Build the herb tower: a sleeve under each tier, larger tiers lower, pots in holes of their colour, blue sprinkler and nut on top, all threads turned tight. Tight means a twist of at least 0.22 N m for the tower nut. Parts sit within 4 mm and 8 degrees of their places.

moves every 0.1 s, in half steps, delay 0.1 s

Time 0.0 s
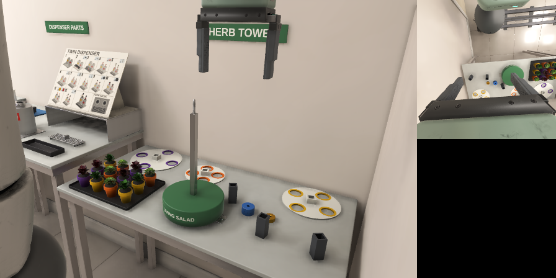C520 R513518378500600500413500549110e453465310

hold
B500504500
B500516500
B500531500
B500544500
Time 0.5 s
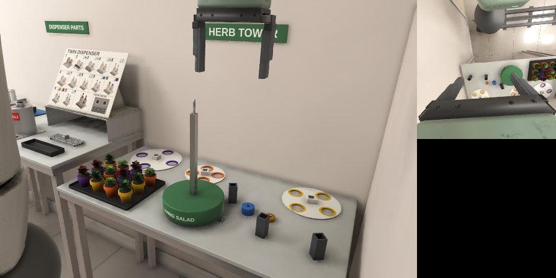C520 R507518381500600500413500549110e447465314

B500553500
B500557500
B500557500
B500553500
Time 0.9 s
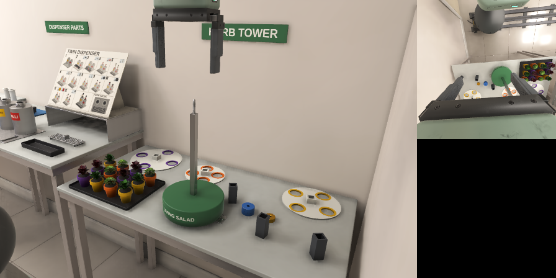C520 R486518393500600500413500549110e426465325

B500544500
B500532500
B500517500
hold
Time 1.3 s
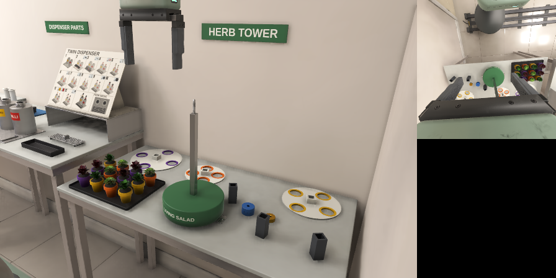C520 R472518401500600500413500549110e413465333

hold
hold
hold
hold
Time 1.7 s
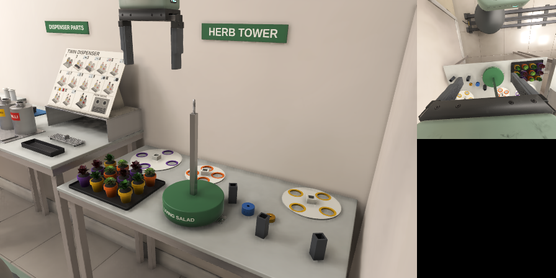C520 R473518400500600500413500549110e414465332

hold
R500504500
R500518500e500518500
R500534500e500536500
R500546500e500544500
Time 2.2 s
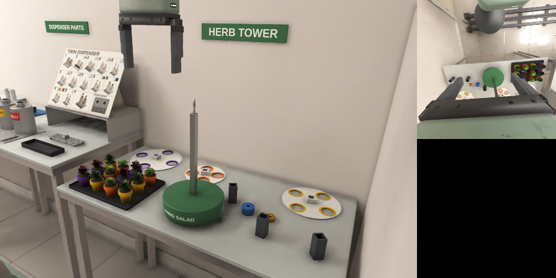C520 R473521400500600500413500549110e414466333

R500550500e500542500
R500548500e500542500
R500542500e500542500
R500534500e500542500
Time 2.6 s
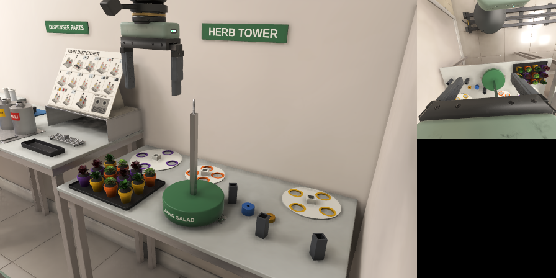C520 R473532400500600500413500549110e413476333

R500520500e500534500
hold
R500500500
hold
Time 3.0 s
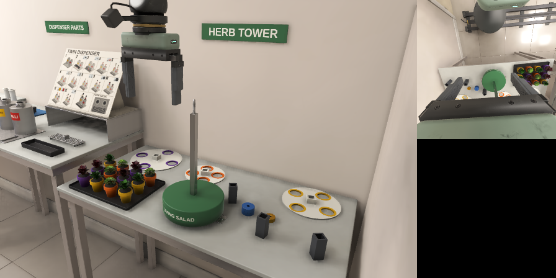C520 R473535400500600500413500549110e414483333

hold
R502504500500502500500
R519520504500510504500
R537540508501522512500
R552556512504538518500
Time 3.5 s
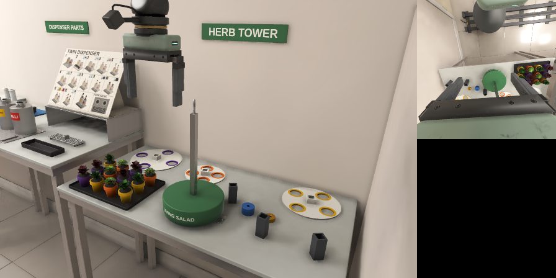C520 R475537401499600500414499551110e415483334

R556562514504550522500
R556562514505556526500
R556560516505558528460
R554560514507556525460
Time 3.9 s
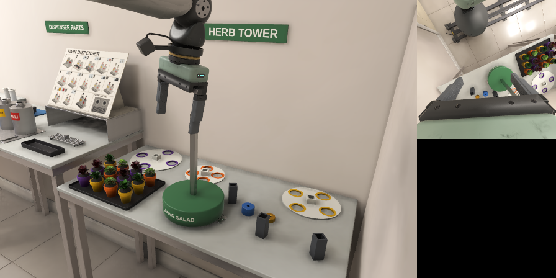C520 R488551404481598507443483581108e429486346

R554562516507556525464
R556562516505558526500
R558562518505556526500
R558564518505556526500
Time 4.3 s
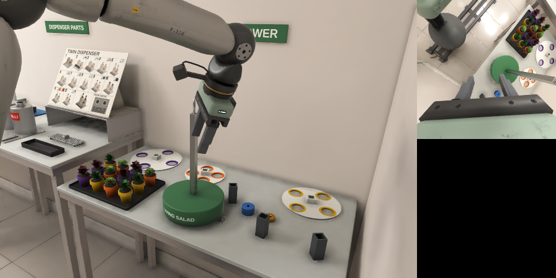C520 R500565408468592522487473595057e443491354

R561564519505556526500
R561564519505558526500
R560564517507558525500
R561564519507556523500
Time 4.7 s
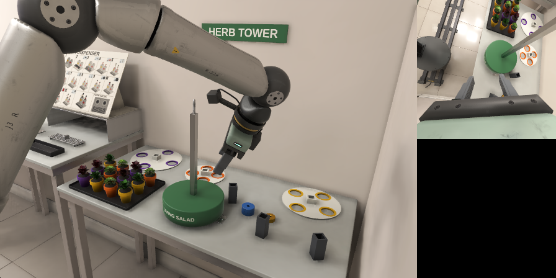C520 R512577412464585538528472592057e453497358

R561566519505556524500
R558566518505556526500
R558564518507558525500
R558564518505558526500
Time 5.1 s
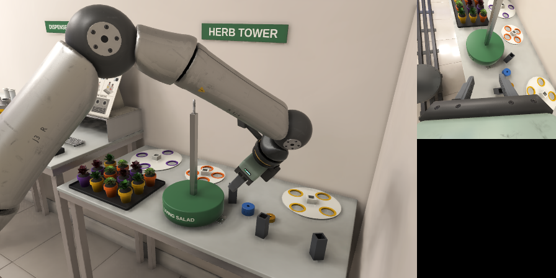C520 R526593416469576558573480565057e468508362

R556566518505556526500
R558574518505554524500
R556580518504552522500
R542572517504536516500
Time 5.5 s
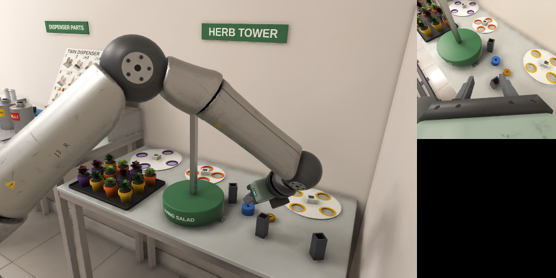C520 R539609420483569570596495529057e477519364

R526556513503520508500
R511532507
hold
R500500500
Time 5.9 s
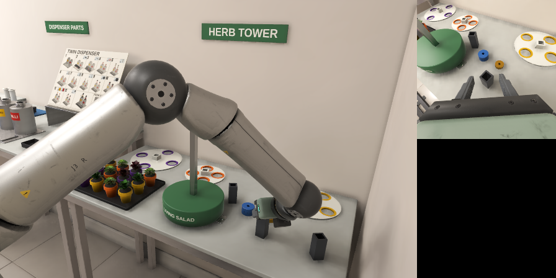C520 R544619422488567574599500515057e481524365

hold
hold
R497526512
R494552523
R495560527
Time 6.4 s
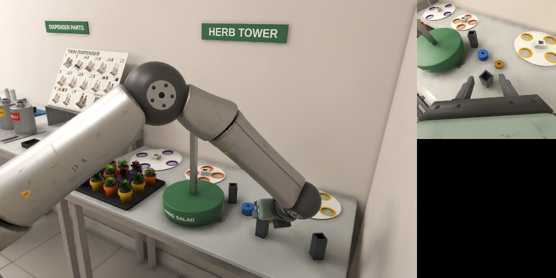C520 R544623424489567573599500515057e483527366

R496550523500502500500
R497530512
R498510504
hold
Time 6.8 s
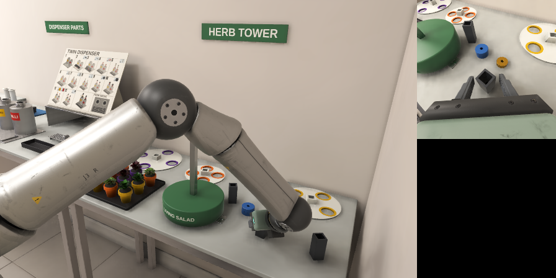C520 R543632428489567574599500515057e485531368

R500500500500500500460
R500498500500500500460
R500498500500500500460
R500500500500500500490
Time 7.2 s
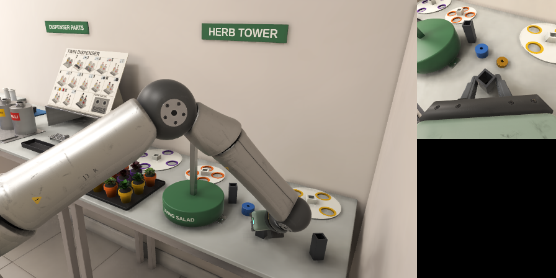C520 R543632428489567574599500515039e485531368

R500500500500500500490
R500500500500500500490
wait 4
R500472500
R498438502
R489406509
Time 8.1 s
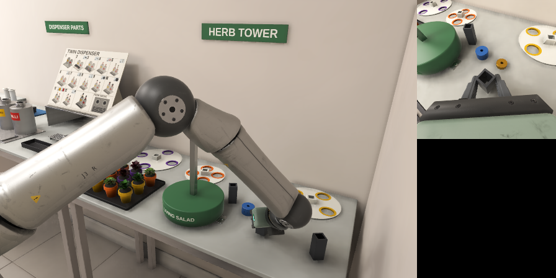C520 R543625428489567574599500515039e482527367

R480390518
R469382526500496500500e442434502
R463384528
R457388533500496502500
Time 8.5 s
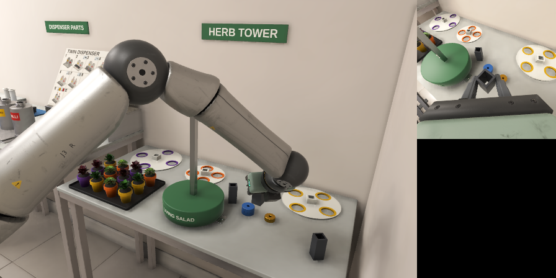C520 R537600433488567573599500516039e470513367

R453388533500494500500
R452390536500494500500
R450392536500494500500
R446394536500494500500
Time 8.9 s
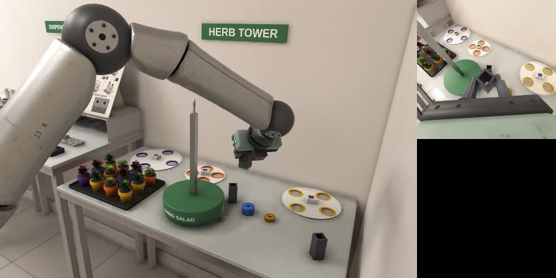C520 R526576441485567573598500520039e458502365

R442396537500494500500
R438396537500494502500
R436400537500494500500
R432402536500494500500
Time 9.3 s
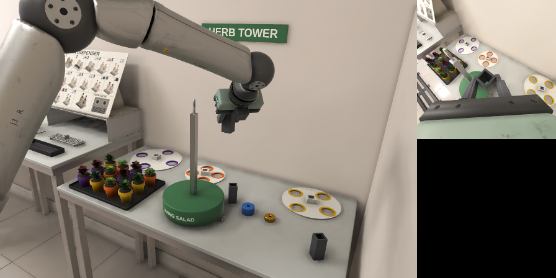C520 R514556448482567572597500524039e449497363

R428406536500494500500
R425418534
R427434532
R444468522
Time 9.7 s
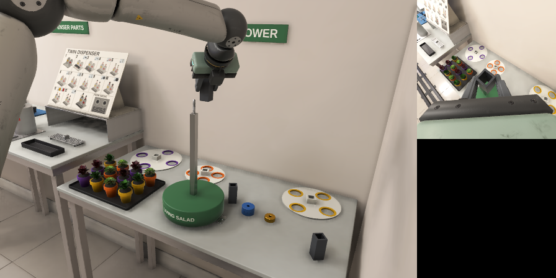C520 R496535456481567571596500527039e437490359

R465500514502498502500
R485508506
R496504502500500500500
hold
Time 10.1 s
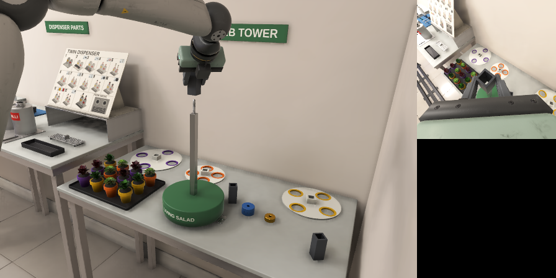C520 R492535458480567572596500527039e434489358

hold
hold
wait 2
R498516504
R497532508
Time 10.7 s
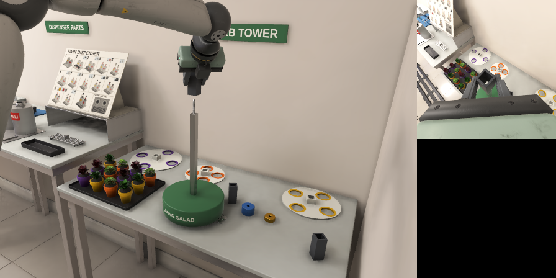C520 R492537458480567572596500527039e435490358

R499540506
R500542500
R502542498
R500542500
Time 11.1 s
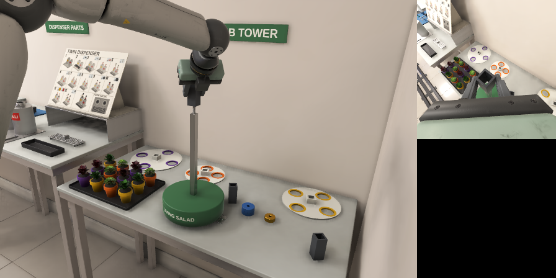C520 R491545459480567572596500527039e435490359

R500536500
R500524500
R500516500
hold
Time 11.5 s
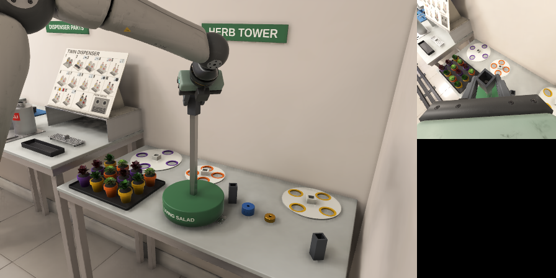C520 R491552458480567571596500527039e436491360

hold
hold
R500528504
R500560504
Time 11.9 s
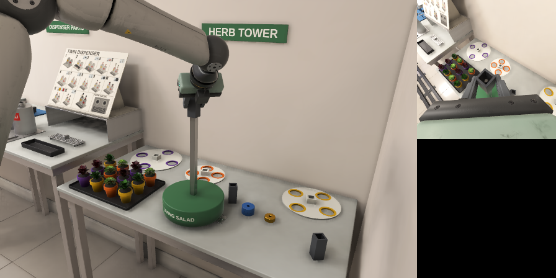C520 R491552458480567571596500527039e436491360

R500586504
R500592504
R500598504
R500600504
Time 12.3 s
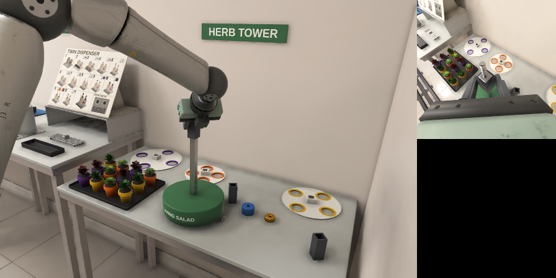C520 R491573458480567572596500527039e441494364

R500600504
R500598504e528528535
R500598504500502500500
R500600504
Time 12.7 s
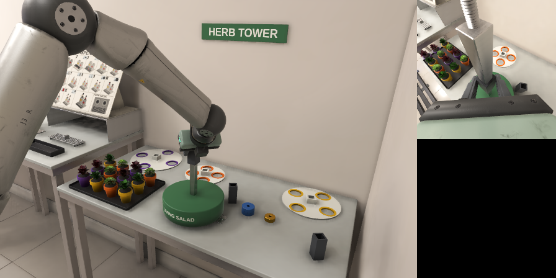C520 R491592458480567572596500527039e446498369

R500598504
R500592504
R500572502
R500550502
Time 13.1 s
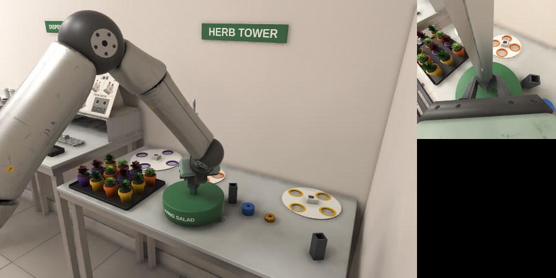C520 R491612458480567572596500526039e454506376

R500526502
hold
hold
R500500500
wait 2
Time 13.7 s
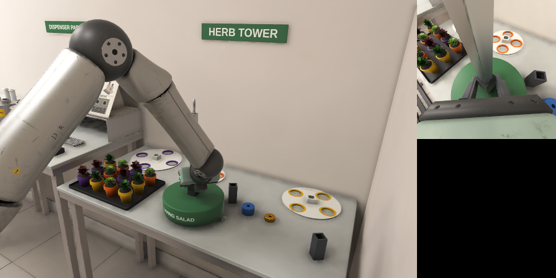C520 R491617458480567572596500526039e457509378

hold
R500500500500500500512
hold
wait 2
R503494492
